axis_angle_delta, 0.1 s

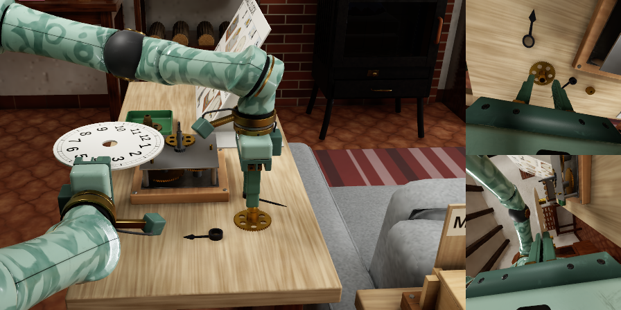R 389 -37 914, -1 100 1, -1 1 -100, 3. L 622 2 836, 0 1 -100, -1 100 1, 36. Base. Camera 534 -768 1304, 7 89 -46, 100 -7 1

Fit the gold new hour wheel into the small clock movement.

right position: 0.0 0.0 0.1; rotation: 1.00 -0.01 0.02 0.4; gripper: 0.0
left position: 0.1 0.0 -0.2; rotation: -0.23 0.68 -0.70 0.4
base: 0.0 0.0 0.0
